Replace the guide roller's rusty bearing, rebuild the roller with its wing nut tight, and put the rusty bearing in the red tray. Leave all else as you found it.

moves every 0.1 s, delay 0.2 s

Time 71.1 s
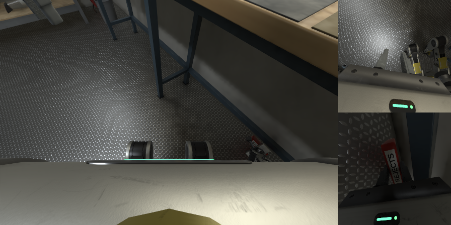C563 R646688288563567539558426535029e588592232 L440528316500600500587501451034e392482263 E500562

hold
hold
R501503501500500501500
R502507502499500503500
R503509502498500504500
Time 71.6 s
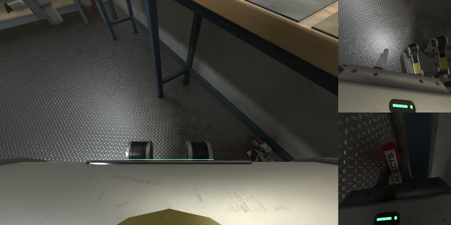C563 R647688289563568538558427536029e589592233 L440528316500600500587501451034e392482263 E500562

R503508501498500503500
R499506499498500502500
R495504497
R493502495
R492500494
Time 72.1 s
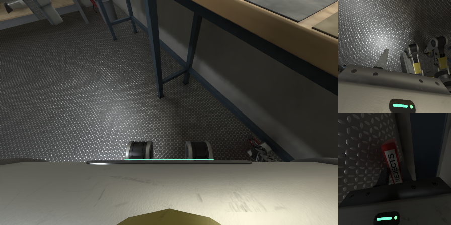C563 R648692289559573536562431538029e589592241 L440528316500600500587501451034e392482263 E500562

R490500493500500501500
R488500492
R487499491
R487499490500500501500
R488499490499500501500
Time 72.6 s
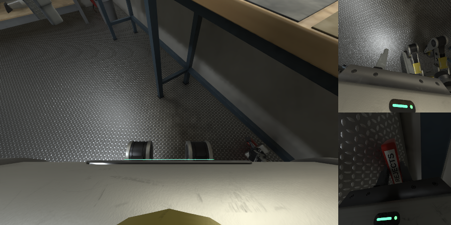C563 R643693286558574535563432538029e588592234 L440528316500600500587501452034e392482263 E500562

R488499491e503497486
R487499491500500501500
R487499490500500501500
R487499491e504496489
R487500491499500501500
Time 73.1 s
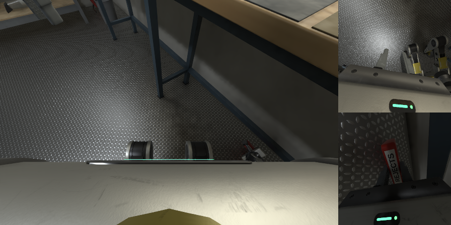C563 R636692280557575534564434539029e588591225 L440528316500600500587501452034e392482263 E500562

R488499490
R487499491500500501500
R487500491500500501500
R488499491
R487499490499500501500
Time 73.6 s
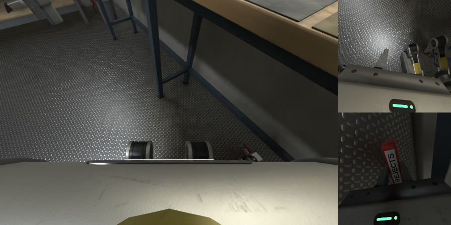C563 R629692275555576534565435539029e589590218 L440528316500600500587501452034e392482263 E500562

R487499490
R487499491
R487500491500500501500
R487500491
R488499490499500501500
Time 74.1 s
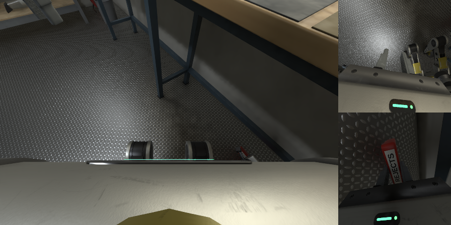C563 R622692270554577533566437540029e588589213 L440528316500600500587501451034e392482263 E500562

R488499491
R490499493
R494500496
hold
hold
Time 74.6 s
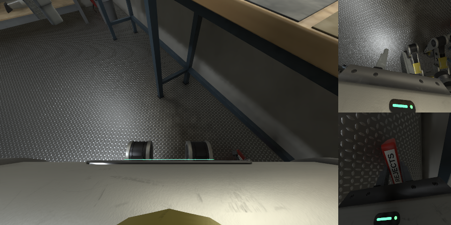C563 R616692265553578532567438541029e586588208 L440528316500600500587501451034e392482263 E500562

hold
R500499501 B499500500
R500499503 B497500500
R500500506 B495500500
R501500509 B492500500
R500499511 B490500500
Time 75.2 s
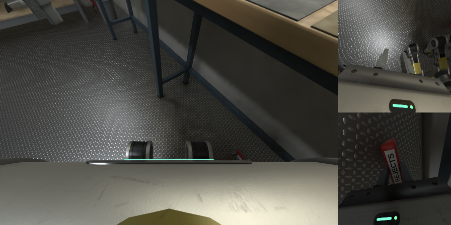C563 R615692265553579532567438541029e586588209 L440528316500600500587501451034e392482264 E500562

R500499512 B488500500
R500500514 B486500500
R500500515e498504509 B485500500
R500500515e498504508 B485500500
R500499515e499503509 B486500500
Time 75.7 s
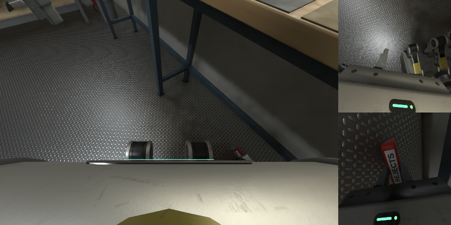C563 R615692272553578532567438541029e586589213 L440528316500600500587501452034e392482264 E500562

R500499514e499503509 B487500500
R500500513e499503509 B488500500
R500500511e499502507 B489500500
R500500509e500501506 B491500500
R500500506e500501504 B493500500
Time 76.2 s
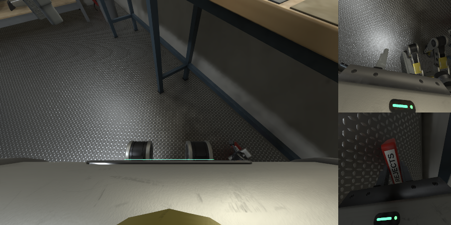C563 R615692280553578532567438541029e585591218 L440528316500600500587501451034e392482264 E500562

R500499504e500500502
hold
hold
R500500500
hold
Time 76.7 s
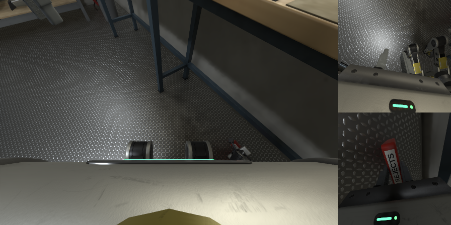C563 R615692282553579532567438541029e585592220 L440528316500600500587501451034e392482263 E500562

hold
R498499498499500501500
R495498496499501503500e508496497
R493498495499501504500e510495497
R493498495498501503500e509495498
R492497495497501504500e509495498
R492497494497502505500e511494498
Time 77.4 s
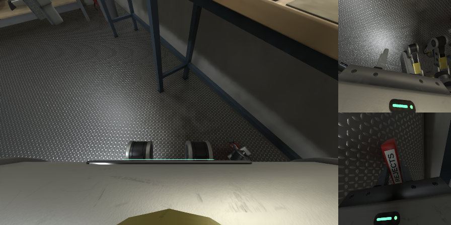C563 R613691281550581530570441541029e588590219 L440528316500600500587501452034e392482263 E500562

R491497493497502506500e511494498
R491497493497502506500e511493498
R491497494497501506500e511493500
R492497494497502505500e511493501
R491498493497502506500e511494501
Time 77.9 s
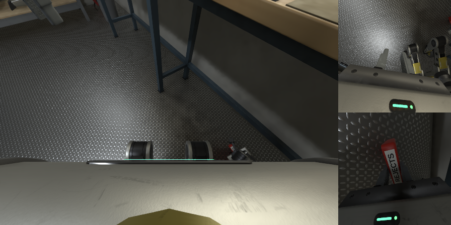C563 R608690277543587524576451542029e593587218 L440528316500600500587501451034e392482263 E500562

R491498493497502506500e511494501
R491498493497502506500e511493501
R491498493497501506500e511493502
R492498493497501506500e510493502
R492498493498502506500e510493503
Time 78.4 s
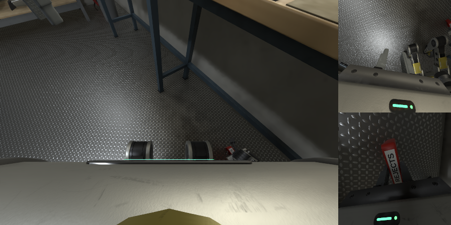C563 R604688274534592517583462541029e599583218 L440528316500600500587501452034e392482263 E500562

R492498493498502506500e510493503
R492498493497502506500e509493504
R492499493497502506500e509494505
R492499493497502506500e508494504
R492499493498502506500e508494504
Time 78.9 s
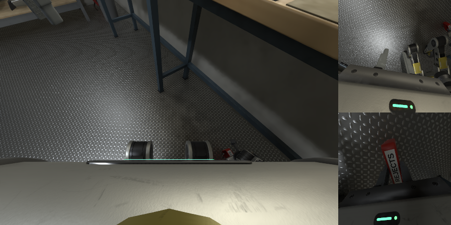C563 R599687269523597511588474540029e605580220 L440528316500600500587501451034e392482263 E500562

R492499492498502506500e508493505
R492499492497501506500e508494505
R493499493497501506500e507495505
R494500494498502504500e505496505
R495500495499502503500e504497505
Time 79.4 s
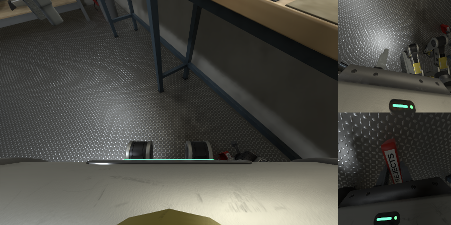C563 R595687265513599505591486538029e609576222 L440528316500600500587501451034e392482263 E500562

R496500496e504497504
R497500497500501502500e504497504
R501499500e504497505
R506498502500500499500e504497505
R507498503500500497500e503498505
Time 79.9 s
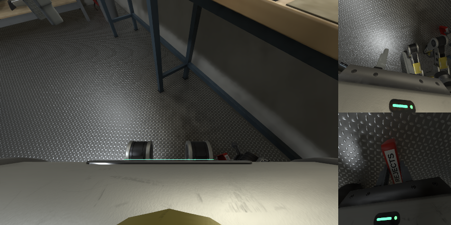C563 R592687262507600503593492536029e612574225 L440528316500600500587501451034e392482263 E500562

R507498504501500497500e503497505
R508493503
R507489503501500498500
R506487503501500498500
R506486502501500498500
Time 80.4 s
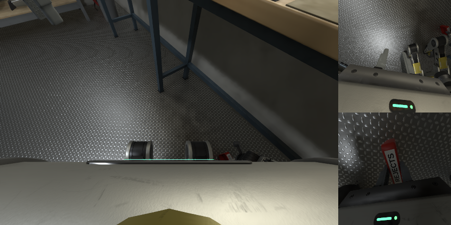C563 R596686264510599504593489536029e614572227 L440528316500600500587501451034e392482263 E500562

R506486502501500497500
R505487503
R505487503500500498500
R506487502501500498500
R503492501
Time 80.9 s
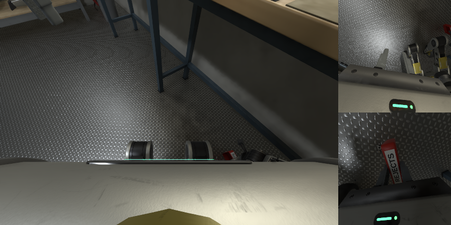C563 R599678265514599506592485536029e618567227 L440528316500600500587501451034e392482263 E500562

R501498501
hold
R500500500
hold
R498500500500502500500
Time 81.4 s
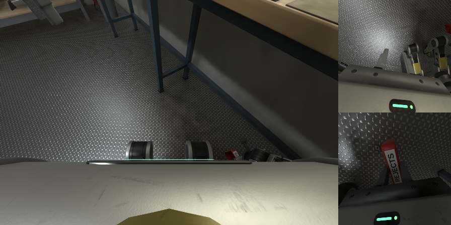C563 R600675266516599507592483536029e619564227 L440528316500600500587501451034e392482263 E500562

R492501499499506501500e494507494
R485503497499511502500e489513487
R481504494499517503500e485516482
R480503492500523504500e482516478
R483502488500527505500e480514473
R488501484500529505500e479510469
